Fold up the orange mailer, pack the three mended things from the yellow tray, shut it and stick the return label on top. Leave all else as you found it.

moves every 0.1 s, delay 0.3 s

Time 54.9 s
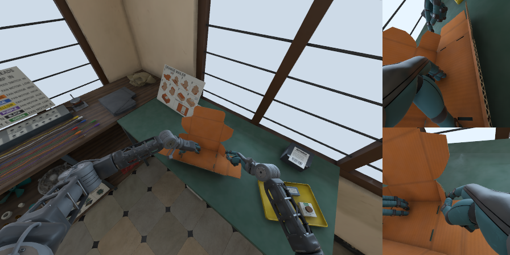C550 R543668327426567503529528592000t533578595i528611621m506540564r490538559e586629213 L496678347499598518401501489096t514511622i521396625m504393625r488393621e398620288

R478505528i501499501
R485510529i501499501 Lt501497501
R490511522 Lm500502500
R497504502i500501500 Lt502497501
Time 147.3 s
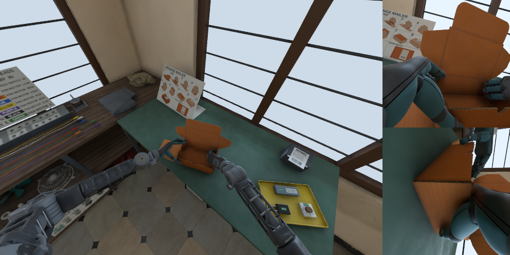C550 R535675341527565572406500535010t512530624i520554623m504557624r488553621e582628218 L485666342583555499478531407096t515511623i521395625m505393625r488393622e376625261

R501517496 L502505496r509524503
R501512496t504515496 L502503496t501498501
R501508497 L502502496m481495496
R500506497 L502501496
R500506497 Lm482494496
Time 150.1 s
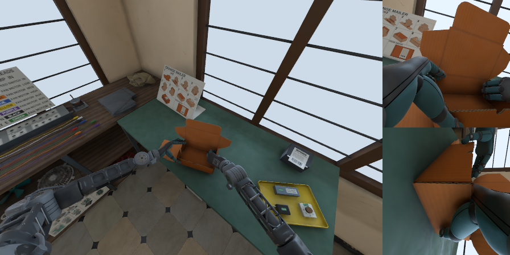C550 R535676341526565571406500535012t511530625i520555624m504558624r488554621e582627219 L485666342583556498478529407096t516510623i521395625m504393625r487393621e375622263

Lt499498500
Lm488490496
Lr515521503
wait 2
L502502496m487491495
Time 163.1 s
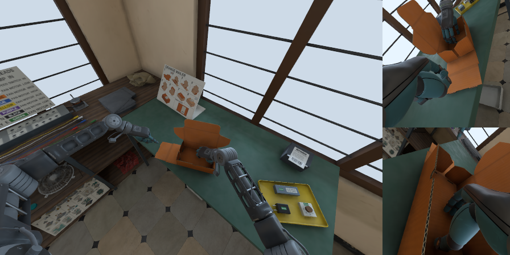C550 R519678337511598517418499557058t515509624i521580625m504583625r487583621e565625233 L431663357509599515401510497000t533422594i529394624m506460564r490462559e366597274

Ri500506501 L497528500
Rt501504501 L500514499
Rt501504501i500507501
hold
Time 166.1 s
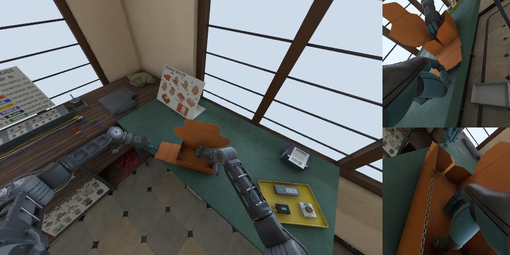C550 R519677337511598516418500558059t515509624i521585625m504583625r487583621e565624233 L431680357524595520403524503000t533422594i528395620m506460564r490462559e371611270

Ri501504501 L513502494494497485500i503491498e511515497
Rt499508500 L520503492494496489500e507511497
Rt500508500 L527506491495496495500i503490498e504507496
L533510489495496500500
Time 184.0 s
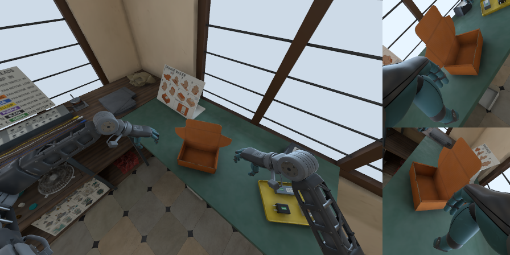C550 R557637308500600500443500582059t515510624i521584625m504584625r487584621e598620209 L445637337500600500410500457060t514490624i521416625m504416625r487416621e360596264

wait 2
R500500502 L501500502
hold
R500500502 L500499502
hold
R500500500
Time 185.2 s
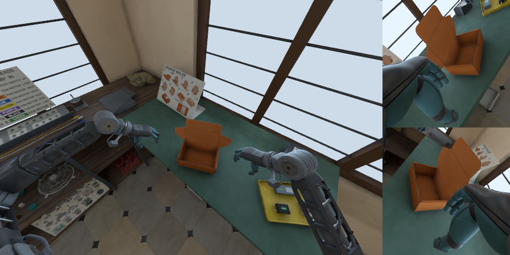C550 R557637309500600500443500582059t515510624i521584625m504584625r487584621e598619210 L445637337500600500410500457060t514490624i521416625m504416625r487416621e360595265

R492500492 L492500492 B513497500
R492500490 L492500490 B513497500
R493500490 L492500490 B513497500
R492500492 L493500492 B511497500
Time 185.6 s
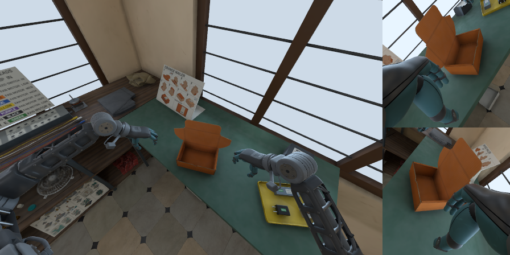C550 R555637306500600500443500582059t515510624i521584625m504584625r487584621e598620208 L442637334500600500410500457060t514490624i521416625m504416625r487416621e360599261

R494500494 L495500494 B508498500
L498500497
L498500498
R499501499
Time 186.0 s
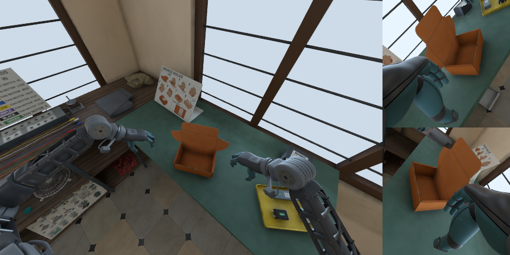C550 R552637303501600500443500582059t515510624i521584625m504584625r487584621e598621206 L440637331500600500410500457060t514490624i521416625m504416625r487416621e359603256

hold
hold
hold
hold
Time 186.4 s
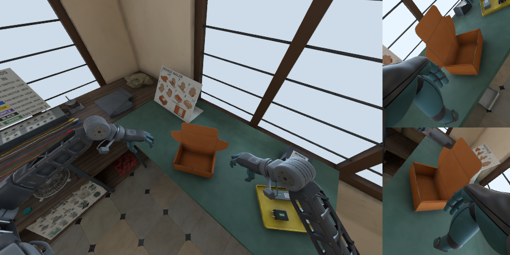C550 R552637302500600500443500582059t515510624i521584625m504584625r487584621e598621206 L439637331500600500410500457060t514490624i521416625m504416625r487416621e360603255

hold
R500499500e500502501 L500499500e500503501
Re501505503 Le500506502
Re502509505 Le500510503
Re502511506 Le499513504
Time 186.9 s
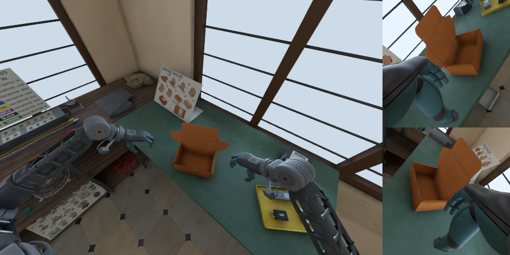C550 R552637302500600500443500582059t515510624i521584625m504584625r487584621e598621206 L439637331500600500410500457060t514490624i521416625m504416625r487416621e360603255

Re502512507 Le500514505
Re501512507 Le500513505
R500500500e501511506 L500500500e500512504
Re501508505 Le500510503
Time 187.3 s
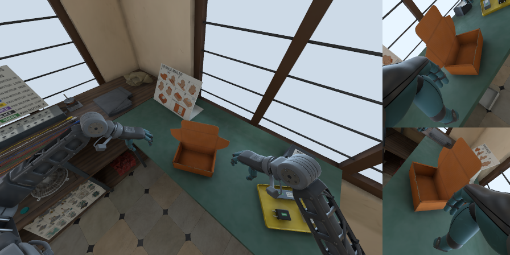C550 R552630302500600500443500582059t515510624i521584625m504584625r487584621e599619208 L439630331500600500410500457060t514490624i521416625m504416625r487416621e359602257

hold
hold
hold
hold
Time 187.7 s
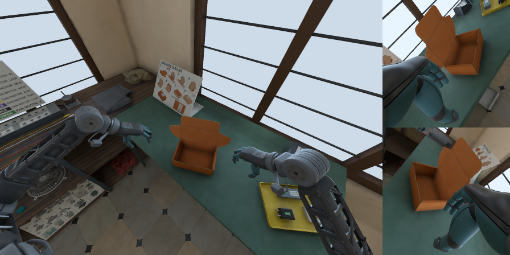C550 R552625302500600500443500582059t515510624i521584625m504584625r487584621e600617210 L439625331500600500410500457060t514490624i521416625m504416625r487416621e359601258

hold
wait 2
Re511488498
R499500500e520476497
Re523470496
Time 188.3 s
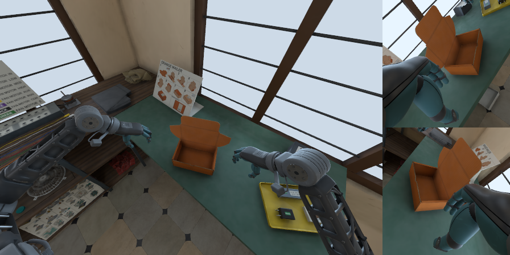C550 R552625302500600500443500582059t515510624i521584625m504584625r487584621e599617210 L439625331500600500410500457060t514490624i521416625m504416625r487416621e359601258

Re519470496
Re517470496
Re515470497
Re510478498
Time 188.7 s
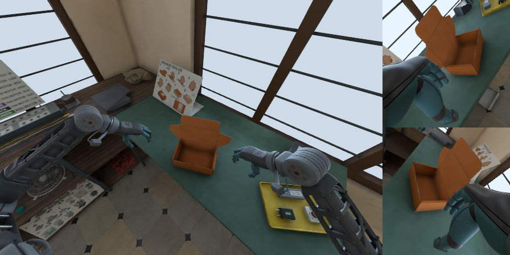C550 R552624302501600500443500582059t515510624i521584625m504584625r487584621e607606209 L439625331500600500410500457060t514490624i521416625m504416625r487416621e359600258

R500500500
hold
hold
hold
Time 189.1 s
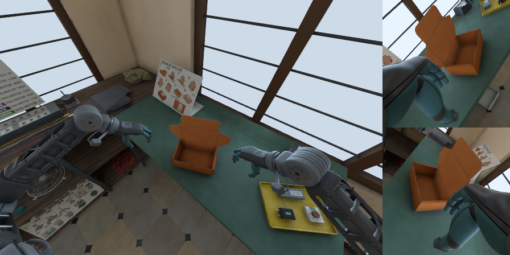C550 R552625302501600500443500582060t515510624i521584625m504584625r487584621e612597208 L439625331500600500410500457060t514490624i521416625m504416625r487416621e359600258

R515503496500505500500m500499500
R532507491500510500500t500501500i500499500m500500501r500499500
R547511487500515500500t500505500i500497500m500499500
R553512485500517500500t500501500i500499500m500500501r500498500
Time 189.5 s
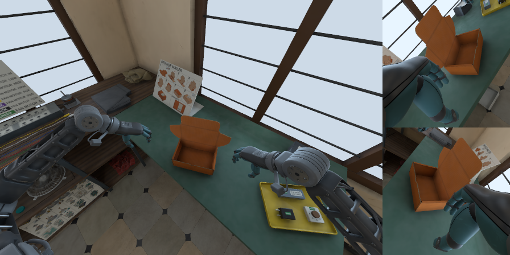C550 R552625302501600500443500582060t515510624i521584625m504584625r487584621e612597207 L439625331500600500410500457060t514490624i521416625m504416625r487416621e359601258

R556512485500519500500t500507500i500496500m500497500
R556513485499519500500t500501500i500498500m500497500r500498500e511491462
R556513485500519500500t500505500i500497500m500498500e509488464
R557513485500518500500t500499500i500499500r500498500e506490467
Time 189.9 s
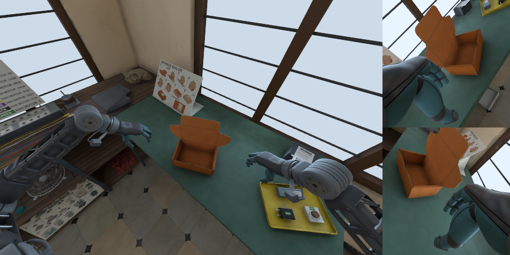C550 R571629297501600500462500592056t515512625i521582625m504584626r487583621e617597192 L439625331500600500410500457060t514490624i521416625m504416625r487416621e359601258

R557512485500518500500m500498500
R555512485500518500500t500499500m500499500r500498500
R550511486500517500500i500499500m500498500
R540509489500514500500
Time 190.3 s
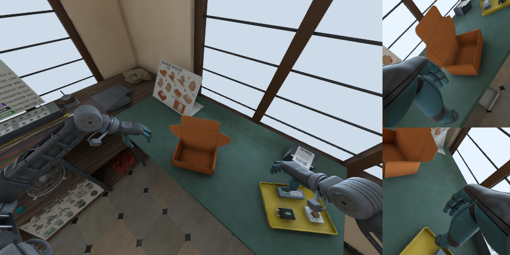C550 R594634291500600500487500599050t515515625i521579625m504581626r487581621e620593178 L439625331500600500410500457060t514490624i521416625m504416625r487416621e359601258

R524505494500508500500
hold
R501501500
hold
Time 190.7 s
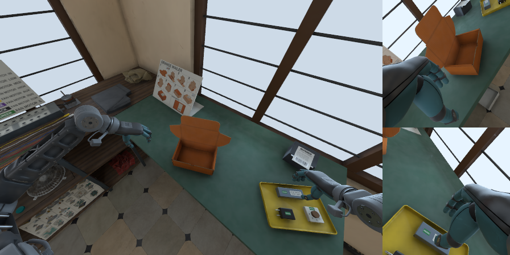C550 R613638286500600500509500600049t515514625i521579625m504579626r487580621e621591171 L439625331500600500410500457060t514490624i521416625m504416625r487416621e359601258

hold
R500507501
R500517501
R500533502
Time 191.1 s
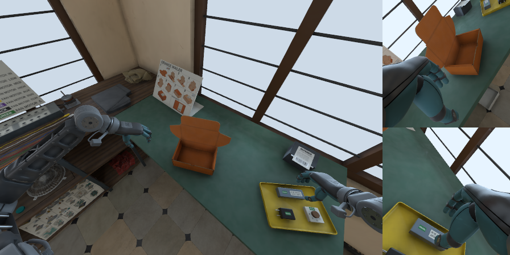C550 R614639286500600500510500600049t515514625i521579625m504579626r487580621e621591171 L439625331500600500410500457060t514490624i521416625m504416625r487416621e359601258

R500544503500501500500
R500545502
R500536501
R501526500
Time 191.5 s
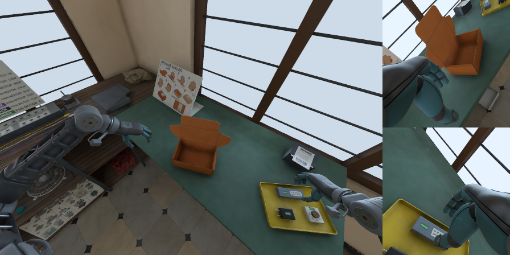C550 R614648286500600500510500600049t515514625i521579625m504579626r487580621e620595172 L439625331500600500410500457060t514490624i521416625m504416625r487416621e359601258

R500519500
R500511500
R500504500
hold
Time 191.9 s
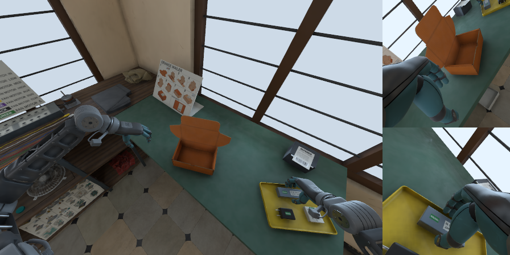C550 R614662287500600500510500599049t515514625i521579625m504579626r487580621e618599173 L439625331500600500410500457060t514490624i521416625m504416625r487416621e359601258

Rt500505500i500495500m500495500r500495500
R500500500
Ri500495500m500494500r500495500
Rt500504500i500495500m500494500r500495500
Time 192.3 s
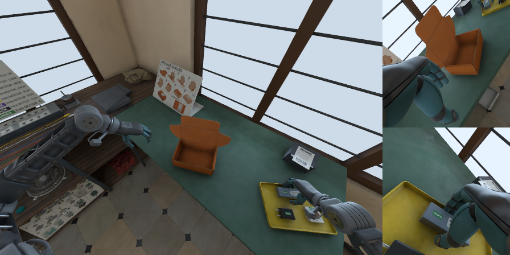C550 R614664287500600500510500599047t515515625i521578625m504578626r487579621e618599173 L439625331500600500410500457060t514490624i521416625m504416625r487416621e359601258

Rt500504500i500495500m500494500r500495500
Rt500499500i500495500m500499500r500495500
Rt500505499i500498499m500498499r500494500
Rt501515497i500494498m500496498r500499500
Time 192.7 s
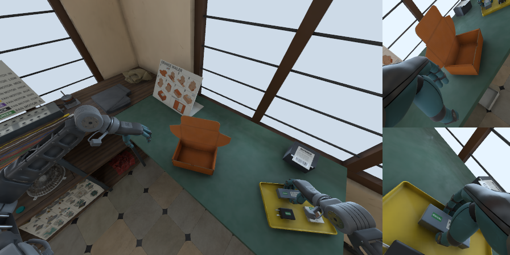C550 R614664287500600500510500599037t515519625i521572626m504572626r487572621e618599173 L439625331500600500410500457060t514490624i521416625m504416625r487416621e359601258

Rt501525494i499491498m500494498r500498499
Rt501525494i499489498m500494498r501497499
Ri499487497m500492498
Rr501497499
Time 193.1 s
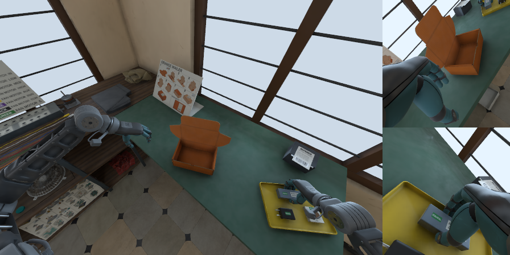C550 R614664287500600500510500599035t516520624i521571625m504570625r487570622e618599173 L439625331500600500410500457060t514490624i521416625m504416625r487416621e359601258

Ri500487497
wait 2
R497483501500499500500
R492467503500497500500e505486501
R481456509500492500500e505486507
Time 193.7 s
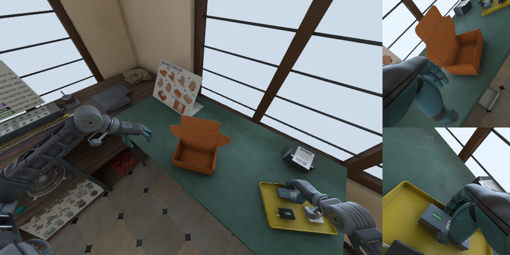C550 R614664287500600500510500599034t516521624i521571625m504570625r488570621e618599173 L439625331500600500410500457060t514490624i521416625m504416625r487416621e359601258

R469458514500487500500e502494515
R457465519500483500500e499501523
R453475521500481500500t499524494r500498500
R454486522500480500500
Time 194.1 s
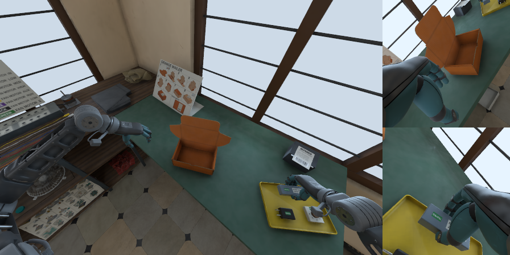C550 R607649290500600500500500600034t516521624i521571625m504570625r488570621e619595176 L439625331500600500410500457060t514490624i521416625m504416625r487416621e359601258

R456493522500480500500
R457497522500479500500
R456498522500479500500
R457498522500479500500
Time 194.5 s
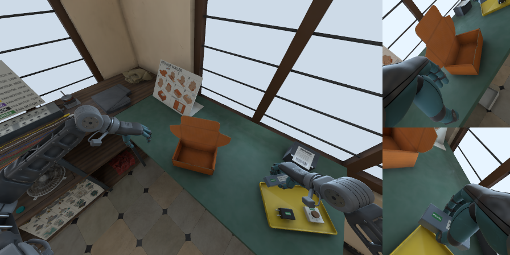C550 R588642298500600500473500596035t515521624i521570625m504570626r488570622e618598188 L439625331500600500410500457060t514490624i521416625m504416625r487416621e359601258

R457498522501480500500
R457499522501480500500
R457499522500480500500e481503539
R456498523500479500500e479499541
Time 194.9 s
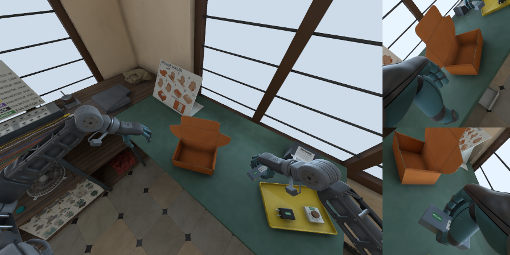C550 R570641307500600500446500584035t515521624i521570625m504570626r488570622e612602203 L439625331500600500410500457060t514490624i521416625m504416625r487416621e359601258

R456498523500479500500
R453499522500480500500
R449500522501481501500
R445502521501483501500
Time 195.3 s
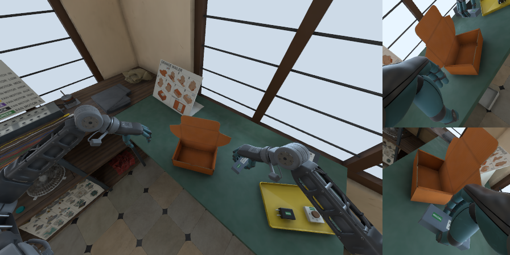C550 R553640316500600500424500565035t515521624i521570625m504570626r488570622e603602219 L439625331500600500410500457060t514490624i521416625m504416625r487416621e359600258

R444503519500485500500
R443504517500486500500
R443504516500487500500e458493531
R446504515501489500500
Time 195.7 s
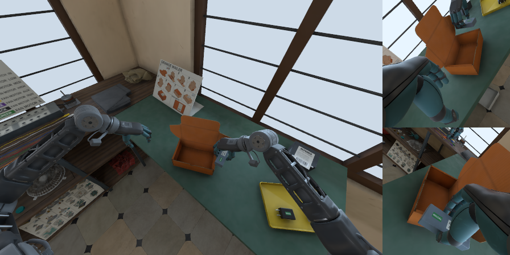C550 R531641324500600500410500545035t515521624i521570625m504570626r488570622e589602235 L439625331500600500410500457060t514490624i521416625m504416625r487416621e359600258

R452503514501491500500
R465503509500493500500
R478501505500495500500e480492511
R491500503e493493505
